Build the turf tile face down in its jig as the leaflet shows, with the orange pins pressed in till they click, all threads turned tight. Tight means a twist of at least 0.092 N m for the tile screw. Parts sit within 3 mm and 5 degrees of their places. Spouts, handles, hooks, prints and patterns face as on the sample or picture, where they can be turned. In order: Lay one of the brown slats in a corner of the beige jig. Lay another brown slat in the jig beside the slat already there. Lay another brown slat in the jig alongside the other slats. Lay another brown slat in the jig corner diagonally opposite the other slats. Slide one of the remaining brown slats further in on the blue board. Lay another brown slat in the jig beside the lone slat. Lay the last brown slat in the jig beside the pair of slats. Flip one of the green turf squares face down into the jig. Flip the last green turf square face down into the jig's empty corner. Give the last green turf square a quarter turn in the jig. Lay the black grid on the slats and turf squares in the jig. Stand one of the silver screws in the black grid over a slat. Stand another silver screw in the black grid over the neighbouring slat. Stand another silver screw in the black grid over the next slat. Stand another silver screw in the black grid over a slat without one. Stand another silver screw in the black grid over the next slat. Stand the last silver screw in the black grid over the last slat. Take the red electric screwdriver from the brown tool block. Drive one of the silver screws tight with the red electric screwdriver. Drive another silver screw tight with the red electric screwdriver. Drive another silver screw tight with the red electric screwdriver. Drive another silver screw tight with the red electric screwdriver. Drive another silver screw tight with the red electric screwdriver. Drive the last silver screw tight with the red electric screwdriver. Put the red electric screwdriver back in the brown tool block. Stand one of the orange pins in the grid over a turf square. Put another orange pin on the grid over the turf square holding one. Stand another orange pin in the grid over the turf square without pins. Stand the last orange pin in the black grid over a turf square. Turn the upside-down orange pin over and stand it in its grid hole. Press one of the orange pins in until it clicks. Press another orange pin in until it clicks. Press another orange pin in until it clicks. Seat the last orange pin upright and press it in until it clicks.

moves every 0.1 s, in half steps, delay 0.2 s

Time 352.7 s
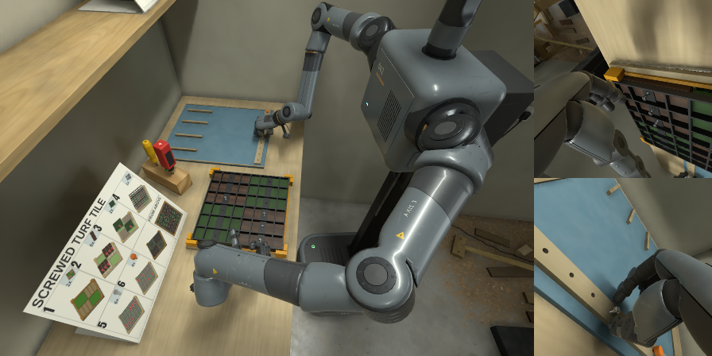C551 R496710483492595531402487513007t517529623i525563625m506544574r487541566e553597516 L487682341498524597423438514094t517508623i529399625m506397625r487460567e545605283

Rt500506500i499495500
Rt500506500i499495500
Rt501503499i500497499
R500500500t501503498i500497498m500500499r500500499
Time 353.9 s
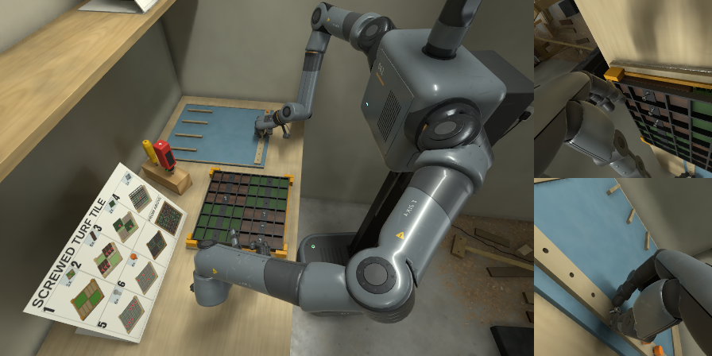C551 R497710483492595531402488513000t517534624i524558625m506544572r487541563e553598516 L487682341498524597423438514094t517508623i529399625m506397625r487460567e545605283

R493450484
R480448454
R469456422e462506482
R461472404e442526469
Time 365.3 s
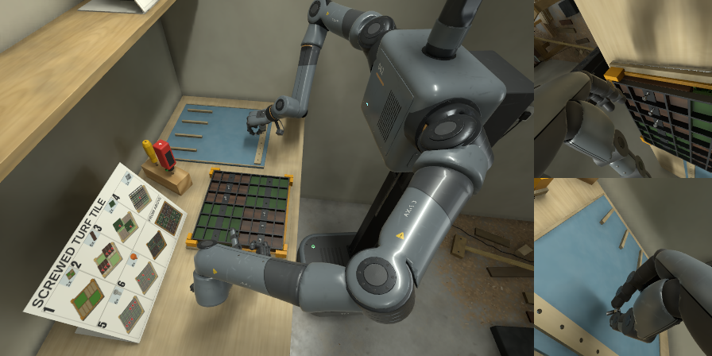C551 R488696470492595531402488513000t516534623i524555625m506544571r487541563e550593515 L487682341498524597423438514094t517508623i529399625m506397625r487460567e545605283

R460498401e434536443
R458500402e439540437
R459500400499500502500e444538433
R460500401e449534429
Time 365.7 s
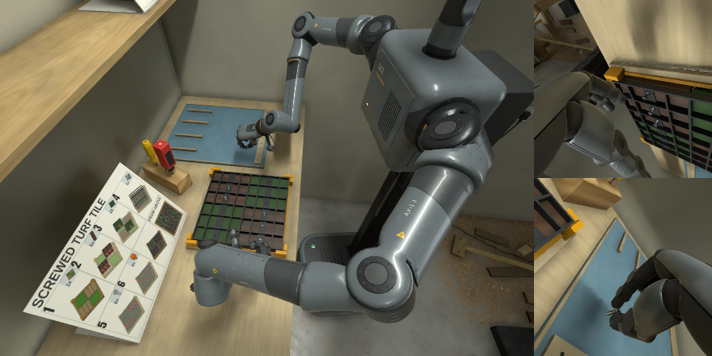C551 R479696449492595532402487513000t516534623i524555625m506544571r487541563e535602504 L487682341498524597423438514094t517508623i529399625m506397625r487460567e545605283

R461500404e453532425
R468508415e463532428
R476518430e474530437
R482524451e484524452
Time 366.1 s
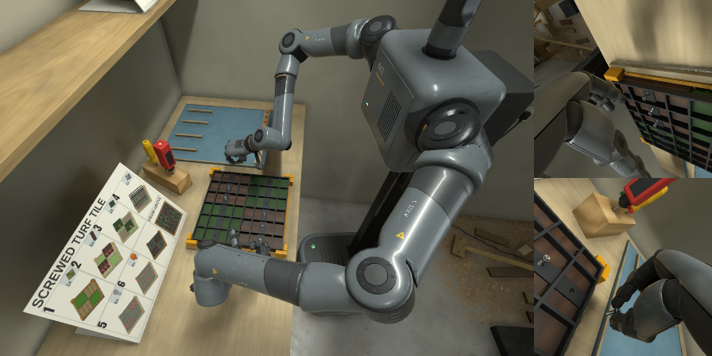C551 R470696428491595531402487513000t516534623i524555625m506544571r487541563e524610489 L487682341498524597423438514094t517508623i529399625m506397625r487460567e545605283

R490522469
R497514485
hold
hold
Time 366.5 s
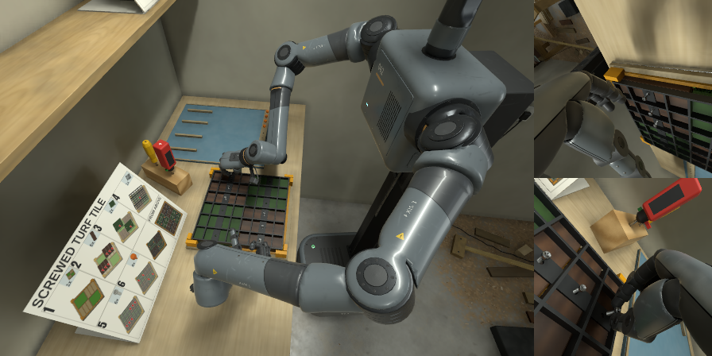C551 R467701418491594532402487513000t516534623i524555625m506544571r487541563e520615477 L487682341498524597423438514094t517508623i529399625m506397625r487460567e545605283

hold
R499502502502500501500
R498504503
R500504504
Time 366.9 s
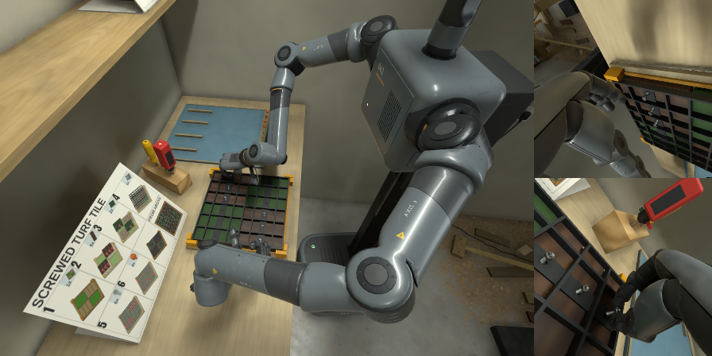C551 R467701418491594531402486513000t516534623i524555625m506544571r487541563e520616477 L487682341498524597423438514094t517508623i529399625m506397625r487460567e545605283

R501504503502500501500
R501504503
R499504502
R499506502502500501500
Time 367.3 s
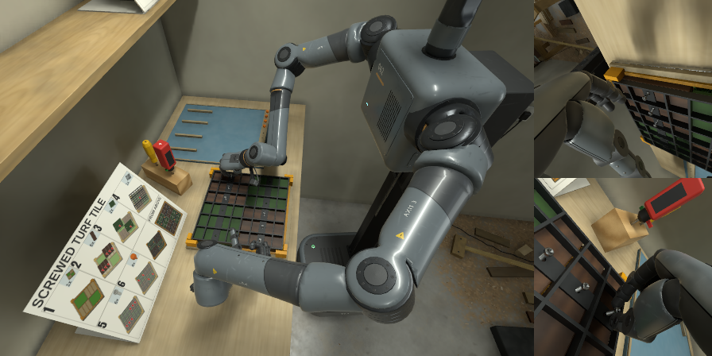C551 R467702418490594533402485513000t516534623i524555625m506544571r487541563e520616477 L487682341498524597423438514094t517508623i529399625m506397625r487460567e545605283

R499506502
hold
hold
hold
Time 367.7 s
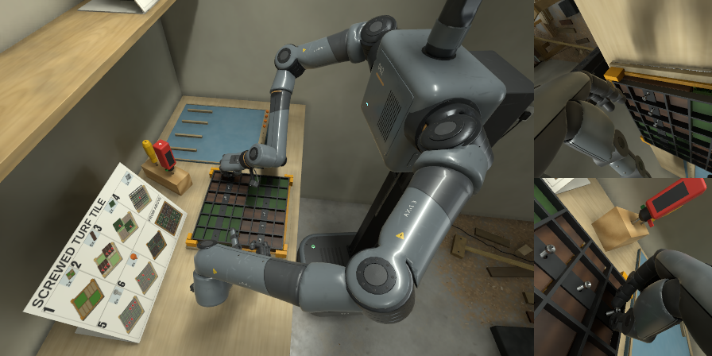C551 R466703419490594534402485513000t516534623i524555625m506544571r487541563e520617476 L487682341498524597423438514094t517508623i529399625m506397625r487460567e545605283

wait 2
R500502500
hold
R500504500
R500504500
hold
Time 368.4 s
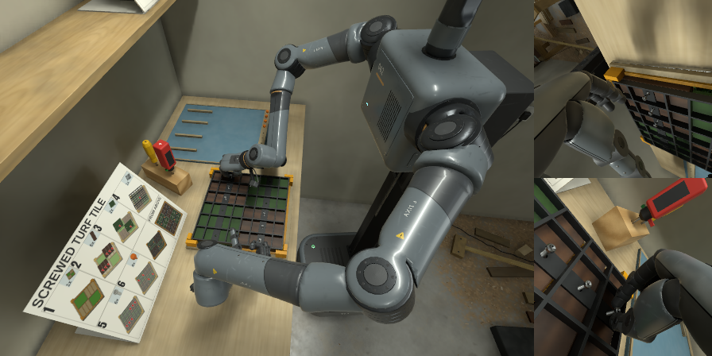C551 R466703419490594534402485513000t516534623i524555625m506544571r487541563e520617476 L487682341498524597423438514094t517508623i529399625m506397625r487460567e545605283

hold
R502500501
hold
hold
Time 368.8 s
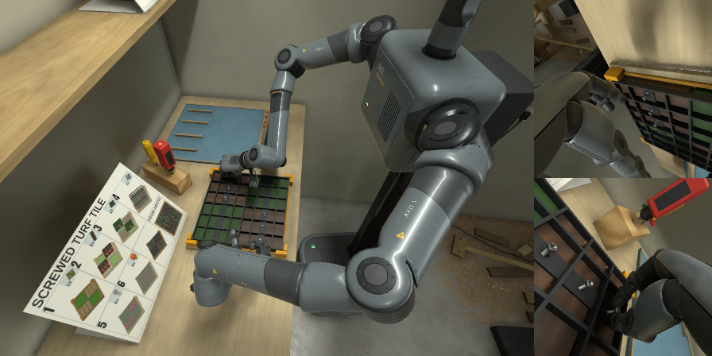C551 R466704419490594534402485513000t516534623i524555625m506544571r487541563e520617476 L487682341498524597423438514094t517508623i529399625m506397625r487460567e545605283

hold
R501502498
hold
hold
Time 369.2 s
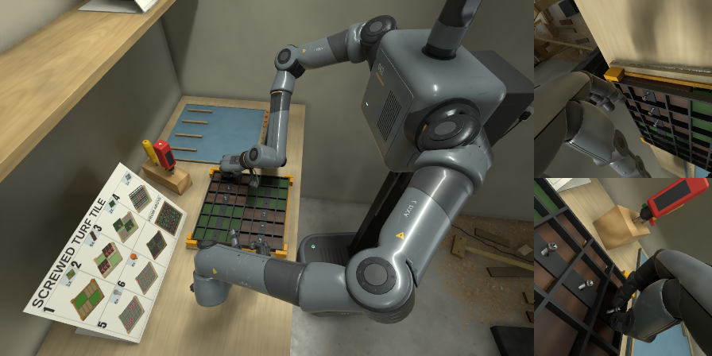C551 R466704419490594534402485513000t516535623i524555625m506544571r487541563e520617476 L487682341498524597423438514094t517508623i529399625m506397625r487460567e545605283

hold
hold
R500496500
R500494500
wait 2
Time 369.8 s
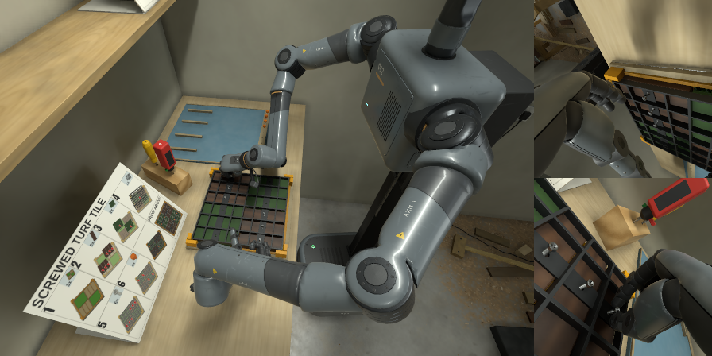C551 R466704419490594534402485513000t516535623i524555625m506544571r487541563e520618476 L487682341498524597423438514094t517508623i529399625m506397625r487460567e545605283

hold
Rt501501500i500499500
Rt500501500i500501500
Rt500499500
Rt500498500i500502500
Rt500497500i500502500
Rt500497500i500503500
Rt500497500i500505500m500500501r500500501
Ri501505500m500500502r500500502
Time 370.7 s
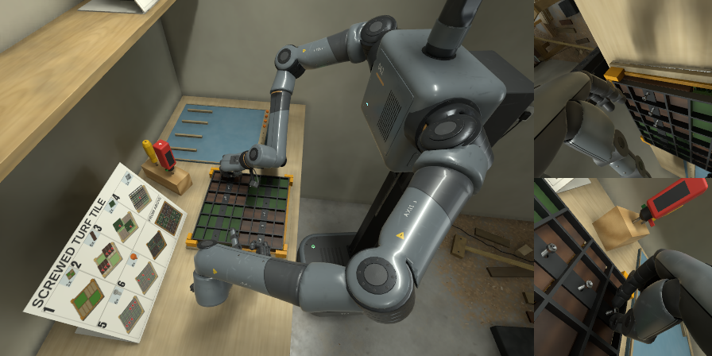C551 R466704419490594534402485513001t516533624i524557625m506544571r487541563e520617476 L487682341498524597423438514094t517508623i529399625m506397625r487460567e545605283

Rt501499500m500500503r500500503
hold
Rm500500502
hold
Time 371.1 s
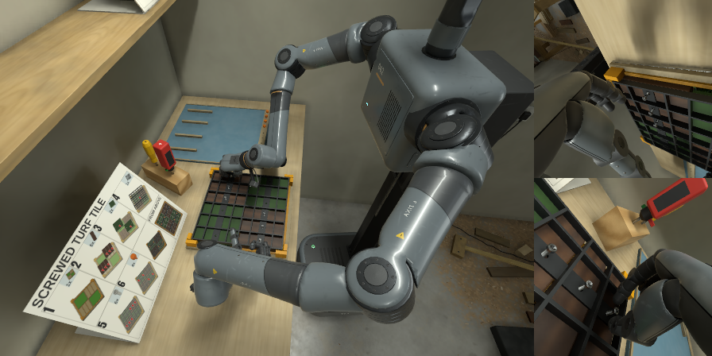C551 R466704419490594534402485513007t516530624i525562625m506544573r487540566e520617476 L487682341498524597423438514094t517508623i529399625m506397625r487460567e545605283

R500494500
R500484500
R500472500
R500464500
R500462500e495480509
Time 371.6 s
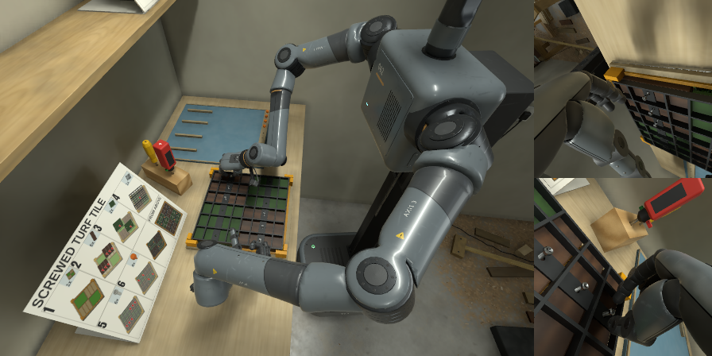C551 R466701419490594534402485513007t517530624i525563625m506544575r487541566e520617476 L487682341498524597423438514094t517508623i529399625m506397625r487460567e545605283

R500468500e493476508
R501480498e495486504
R500492500e499496502
hold
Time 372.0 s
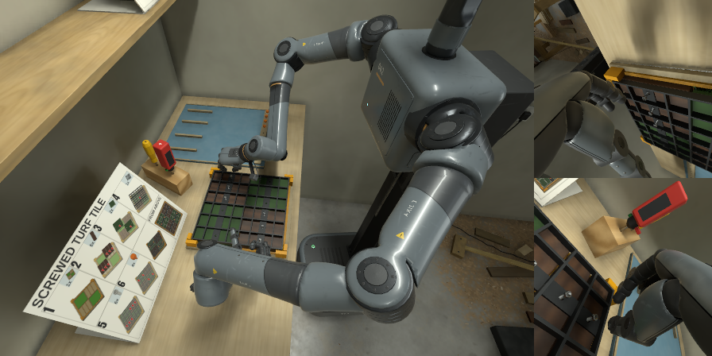C551 R466694419490594533402485513007t517530624i525563625m506544575r487541566e519613478 L487682341498524597423438514094t517508623i529399625m506397625r487460567e545605283

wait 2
Rt500498500i500503501m500500501
Rt500490502i501513503m500501512
Rt500475502i503528502m500515534
Rt500464499i503535499m500545546
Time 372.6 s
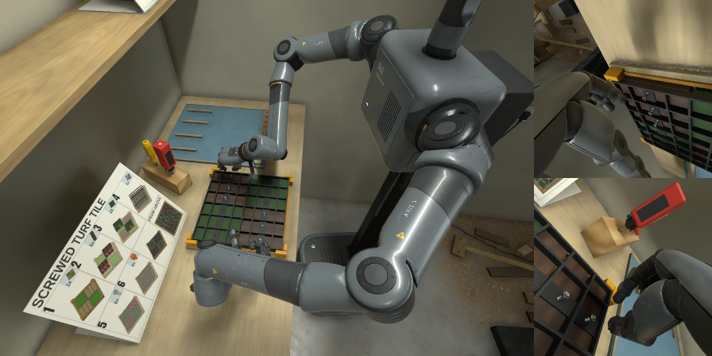C551 R466694419490594534402485513007t517530624i525563625m506544575r487541566e519612479 L487682341498524597423438514094t517508623i529399625m506397625r487460567e545605283

Rt500467496i503530496m500558536
Rt500479496m500548517
Rm500527502
hold
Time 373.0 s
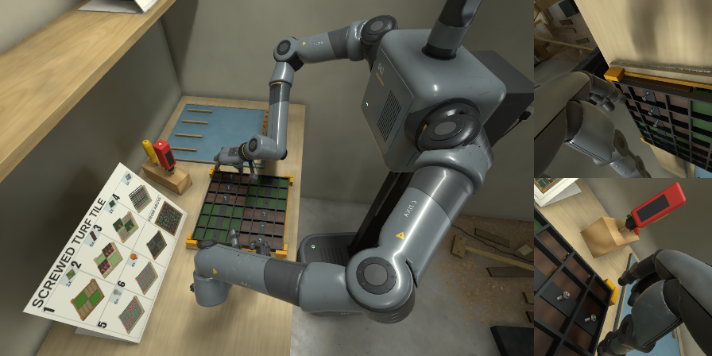C551 R466694419490594534402485513076t517497624i528599626m506580622r487541566e519612479 L487682341498524597423438514094t517508623i529399625m506397625r487460567e545605283

hold
hold
hold
hold
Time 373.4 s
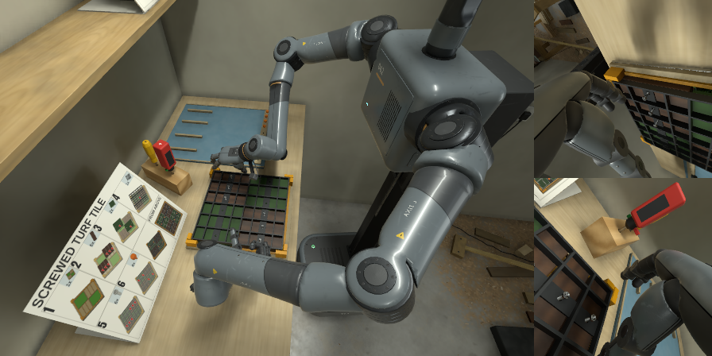C551 R466694419490594534402485513096t517487622i529605624m506607624r487541566e519612479 L487682341498524597423438514094t517508623i529399625m506397625r487460567e545605283

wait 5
R493488500501494498500t500509502i500497501m500497500
R482476499499484497500t500514502i499492501m500491500
R469462498499476497500t500517501i499488500m500488500
R461450500500470496500t500512500i499490499m500488500
R456444500501466494500t500503500m500488500
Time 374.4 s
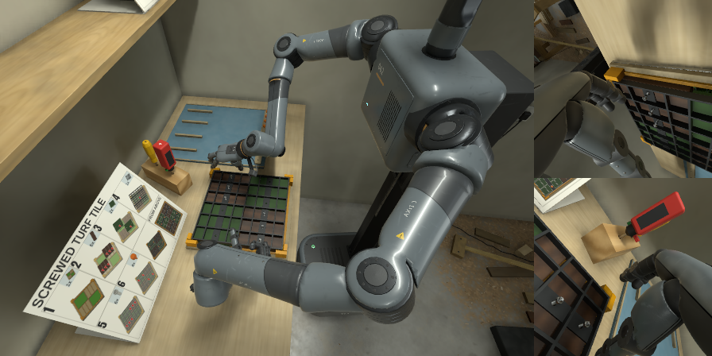C551 R464691419489594533401486507092t517494623i529601625m506604624r487541566e519610480 L487682341498524597423438514094t517508623i529399625m506397625r487460567e545605283

R454446499500464496500t500503500i500499499m500495500e501446526
R454446499499464495500i500495500m500495500
R456446500500466493500t500508500i500497501m500501500
R456444500500466496500t501518499i499492501m500494500r500500498
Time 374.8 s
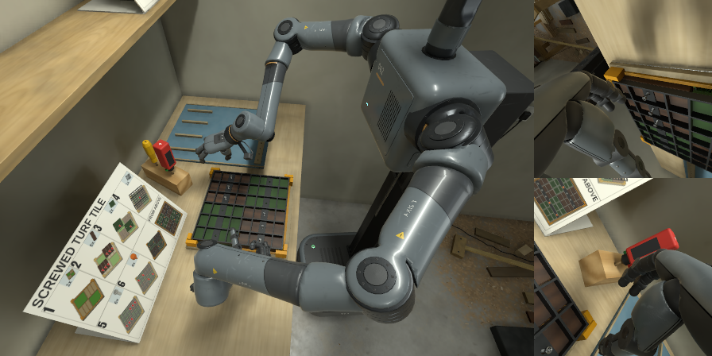C551 R454679418484594530403490480068t517505624i528591624m506589624r487541566e519600485 L487682341498524597423438514094t517508623i529399625m506397625r487460567e545605283

R456446500500466496500t500503500i500497500m500498500r500500501
R454446499500466496500t500495500i500499500m500498500r500500501
R454448499499466495500e499452502
R454450499500464493500
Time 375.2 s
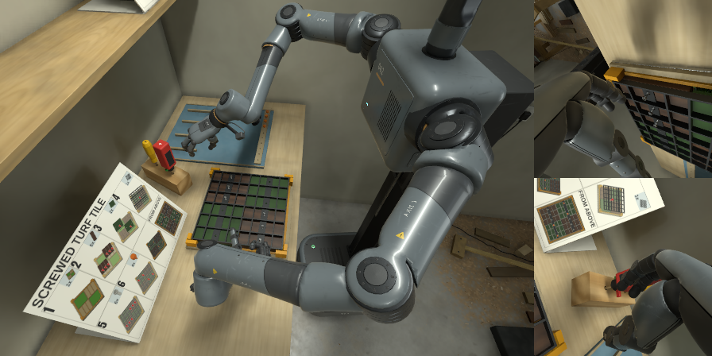C551 R444668418481595526411494455053t517516624i527584625m506586624r487540566e520591489 L487682341498524597423438514094t517508623i529399625m506397625r487460567e545605283

R456454500501464494500
R456460500500466496500
R453468501500466496500
R452476500501466494500
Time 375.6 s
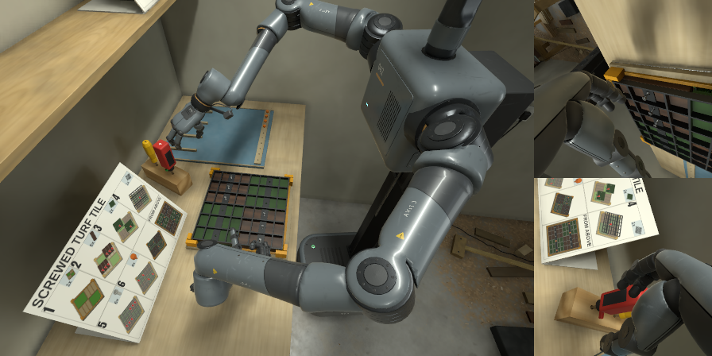C551 R433658418479596521425498433062t517508624i527586625m506586624r487541567e519581488 L487682341498524597423438514094t517508623i529399625m506397625r487460567e545605283

R447484500500466496500
R432494498500472496500
R423504497501478498500
R438512496501488498500
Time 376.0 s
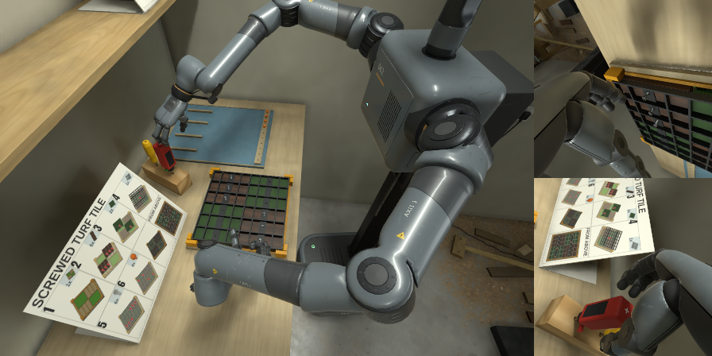C551 R421653418478596515444500417062t517508624i527586625m506586624r487541567e515575480 L487682341498524597423438514094t517508623i529399625m506397625r487460567e545605283

R459512499500496500500
R480504502
hold
hold
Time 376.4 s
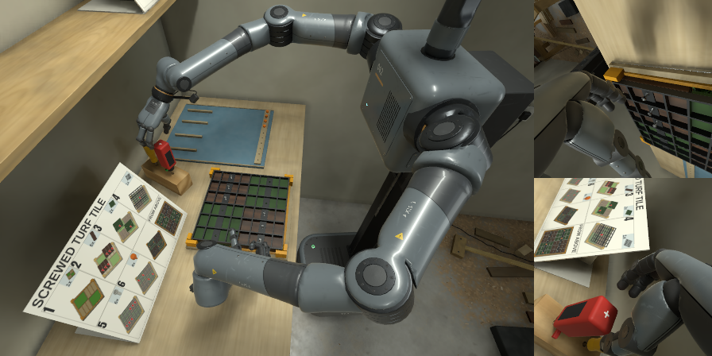C551 R409655417479597514450501413062t517508624i527586625m506586624r487541567e510585467 L487683341498524597423438514094t517508623i529399625m506397625r487460567e545605283

hold
R500510500 L500496484
R500524500e497508494 L501492462
R500534500e495514488 L505484431
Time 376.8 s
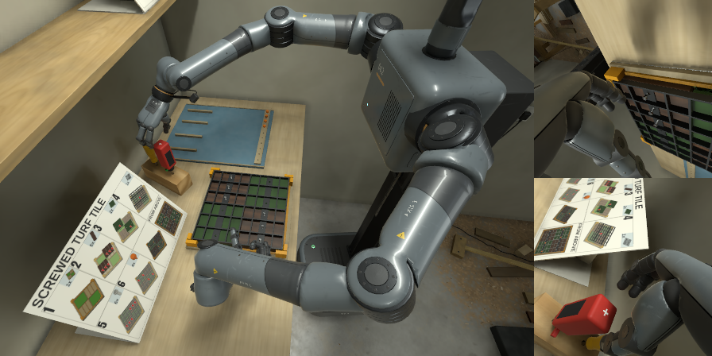C551 R409655418478597514450501413062t517508624i527586625m506586624r487541567e510585467 L488682341498524597423438514094t517508623i529399625m506397625r487460567e545605283

R501536498500500500500e497520489 L507478407
R503540499e499522490 L507476396
R502542501 L508476394
R499534502 L505476395
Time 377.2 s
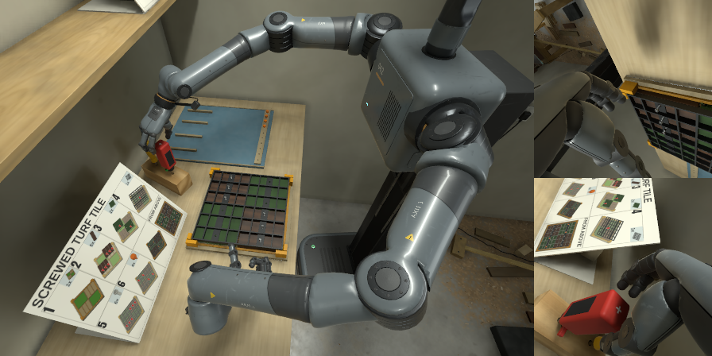C551 R410662418478597514450501413062t517508624i527586625m506586624r487541567e509588465 L488679324498524597423438514094t517508623i529399625m506397625r487460567e547603281

R499526502 L506478402
R500514500 L505482427
L505488452
L501494478
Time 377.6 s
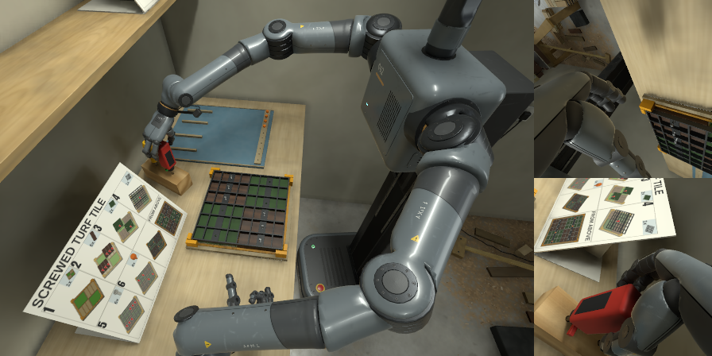C551 R410669418478597514450501413062t517508624i527586625m506586624r487541567e509593463 L489674302498524597423438514094t517508623i529399625m506397625r487460567e549601279

hold
hold
hold
hold
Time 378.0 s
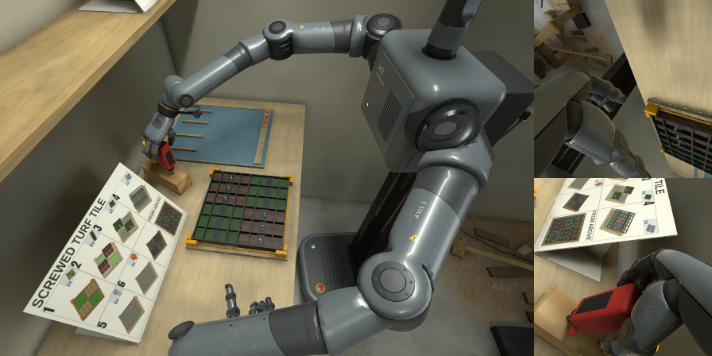C551 R410669418478597514450501413062t517508624i527586625m506586624r487541567e509593463 L490673298498524597423438514094t517508623i529399625m506397625r487460567e548602280

hold
Rt500505500i500496500m500494500
Rt500511500i499491500m500489500
Rt500512500i499490500m500488500
Rt500511500i499489500m500488500
Rt500510500i499487500m500488500
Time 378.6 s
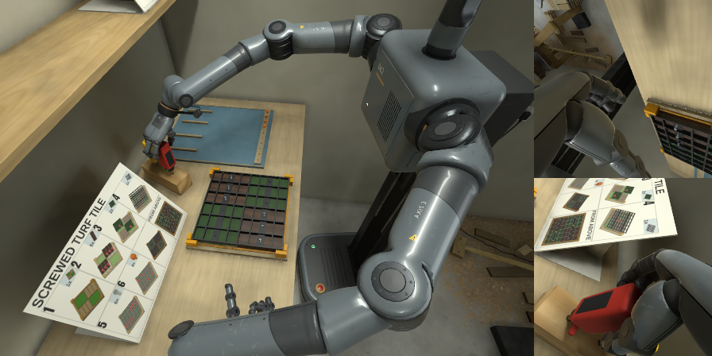C551 R410669418478597514450501413054t517511624i527582625m506581625r487541567e509593463 L490673298498524597423438514094t517508623i529399625m506397625r487460567e548602280

Rt500498500i500498500m500499500
Rt501518496i499492498m500493497r500500498
Rt504538487i499484495m500485493r500500497
Rt506549478i498476492m500478490
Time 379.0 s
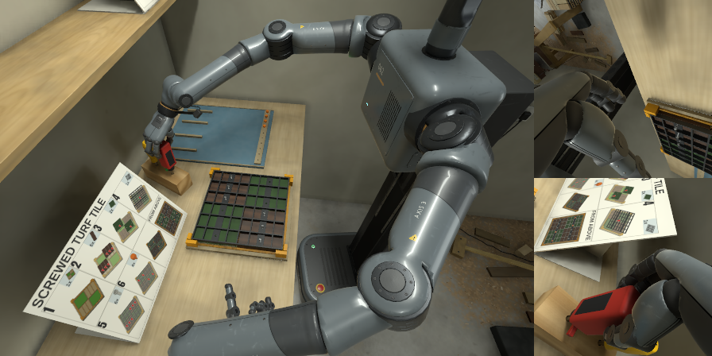C551 R410669418478597514450501413038t517517624i526572626m506572626r487541567e509593463 L490673298498524597423438514094t517508623i529399625m506397625r487460567e548602280

Rt506547479r500500497
R500498500t506548478i498472491m500474489r500500497
hold
Rr500500497
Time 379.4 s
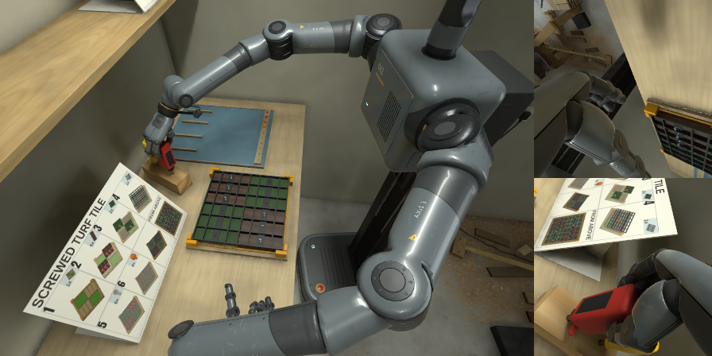C551 R410669418478597514450501413035t517521623i526573625m506573624r487541564e509593463 L489673298498524597423438514094t517508623i529399625m506397625r487460567e548602280

hold
hold
R500484500t507548477r500501497
R500468500
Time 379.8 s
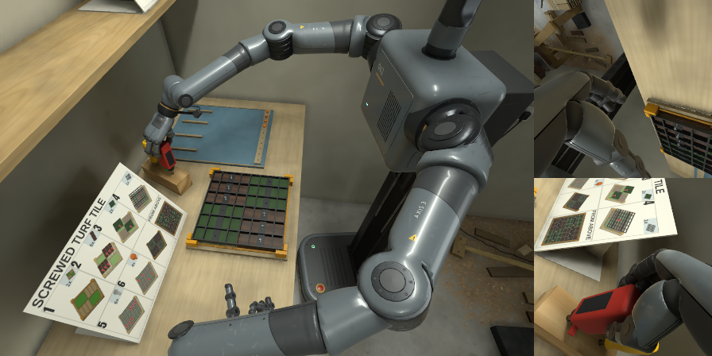C551 R410669418478597514450501413035t516521624i526572625m506573624r487541560e509593463 L489673298498524597423438514094t517508623i529399625m506397625r487460567e548602280

R500450500
R503440499 L503498499
R502436501r500501499e501460514
R504436498
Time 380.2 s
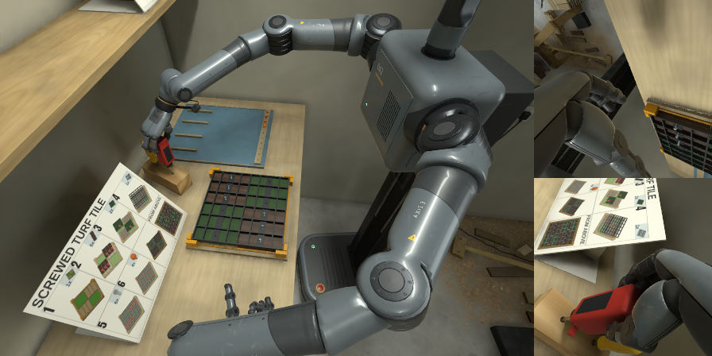C551 R409662418478597514450501413035t516521623i526573625m506573624r487542557e509590464 L489673298498524597423438514094t517508623i529399625m506397625r487460567e548602280

R514434487500506500500
R529436478500514500500
R553458461500524500500
R572484447501532498500
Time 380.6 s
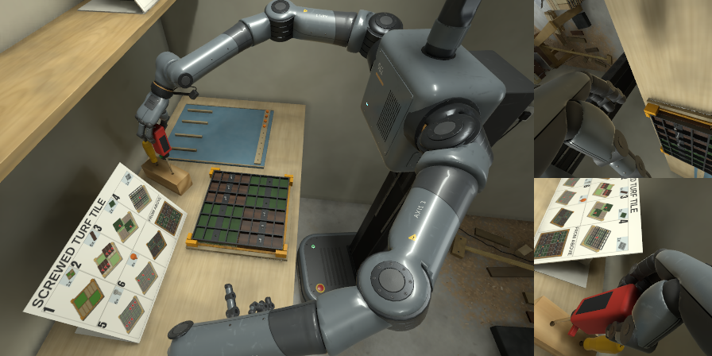C551 R411649416479597515447501415035t516521623i526573625m506573624r486543557e510581468 L489673298498524597423438514094t517508623i529399625m506397625r487460567e548602280

R582500439501536498500
R580502438498536499500
R579502439498536499500e502478489
R578500441500538500500e498484480
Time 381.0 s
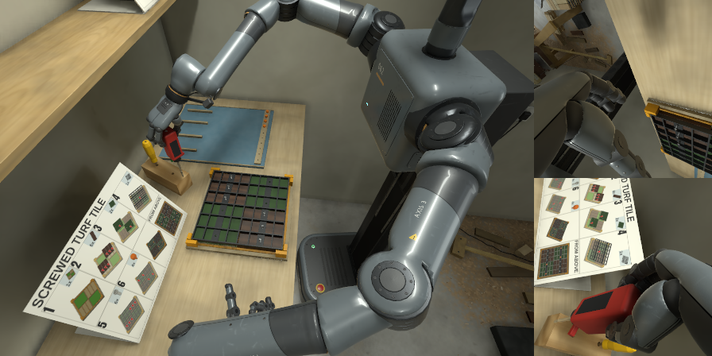C551 R426646405483596520429502429035t516521623i526573625m506573624r486543557e513568471 L490672298498524597423438514094t517508623i529399625m506397625r487460567e548602280

R579500439500538500500e494490471
R580498438498536499500e491492463
R580500438501536498500e490494453
R579500439501536498500e489496443
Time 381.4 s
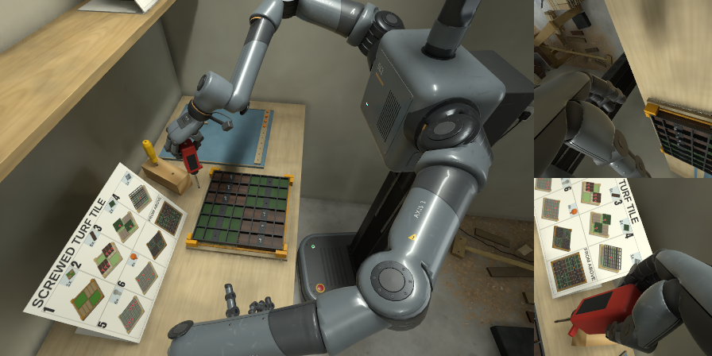C551 R443647393489596524413502451035t516521623i526573625m506573624r486543557e513564468 L489673298498524597423438514094t517508623i529399625m506397625r487460567e548602280

R579500439500536500500e490496437
R579500439500536500500e493496432
R579500439501536498500e496500424
R578500441501536498500e499504421
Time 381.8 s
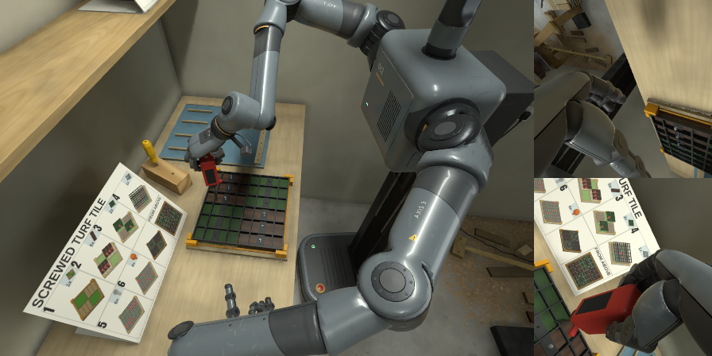C551 R460647380495596527403502477035t516521623i526573625m506573624r486543557e511563457 L489673298498524597423438514094t517508623i529399625m506397625r487460567e548602280

R577500438500536500500e502510420
R579500439500536500500e508510419
R578500441501536498500e512512419
R577502443501534498500e517516419
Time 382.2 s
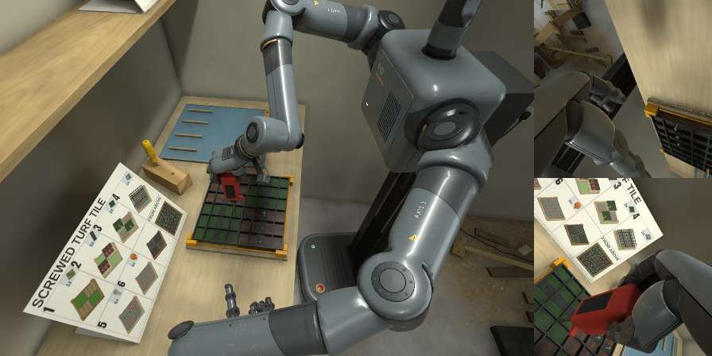C551 R475647368502596527400502500035t516521623i526573625m506573624r486543557e510564440 L490673298498524597423438514094t517508623i529399625m506397625r487460567e548602280

R566514450500530500500
R553526461500524500500
R528532479
R508532493500504500500
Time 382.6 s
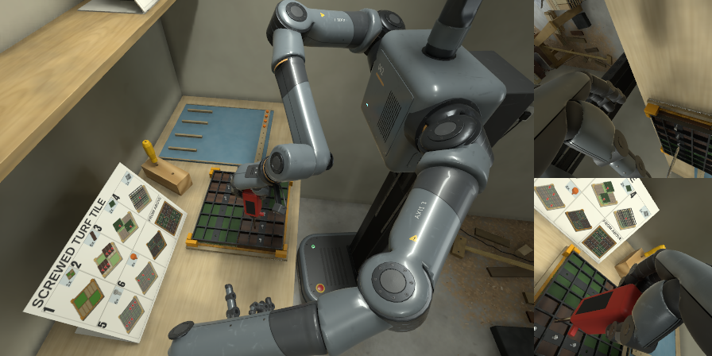C551 R491648356509596526403502526035t516521623i526573625m506573624r486543557e513568423 L490673298498524597423438514094t517508623i529399625m506397625r487460567e548602280

R499520502
hold
hold
R502496501t508548477
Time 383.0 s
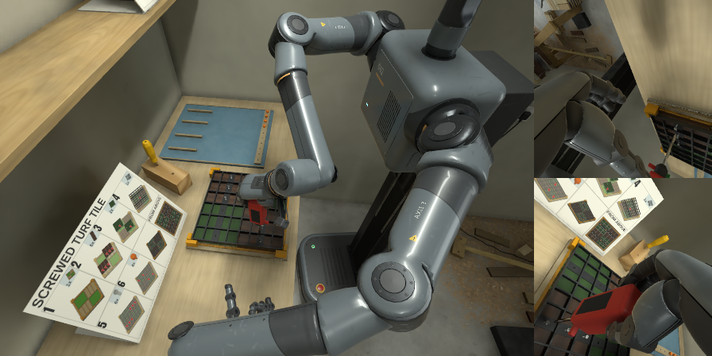C551 R495655353510596526405502532035t516521623i526573625m506573624r486543557e515573418 L489673298498524597423438514094t517508623i529399625m506397625r487460567e548602280

hold
R503500495498500499500
R505504491497500501500
R506506494
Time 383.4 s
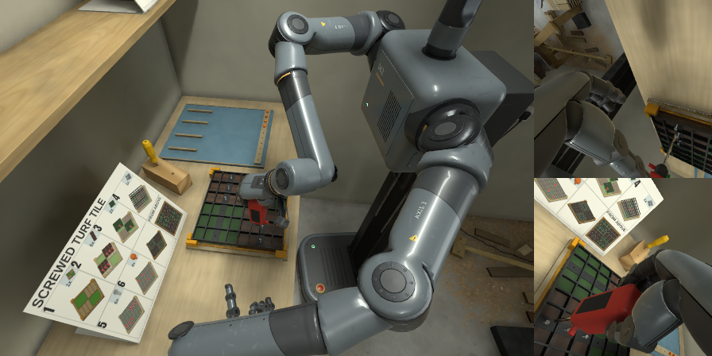C551 R495655353510596526405502532035t517521623i526573625m506573624r486543557e515573418 L490673298498524597423438514094t517508623i529399625m506397625r487460567e548602280

R503506499
R500506500
R500508500
R501508503
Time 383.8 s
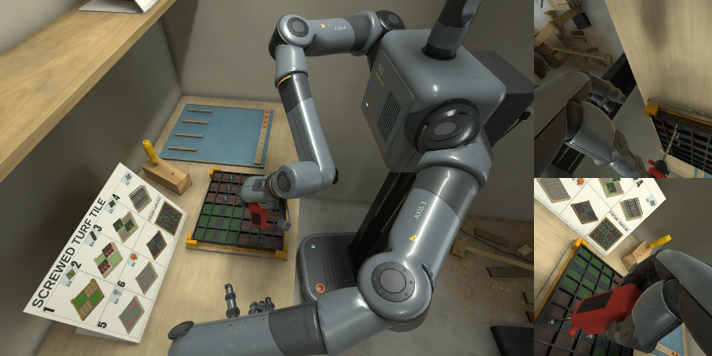C551 R496657352510596525405502531035t517521624i526573625m506573624r486543557e515574417 L490673298498524597423438514094t517508623i529399625m506397625r487460567e548602280

R500508504
R501510503
R499514502
R499514502
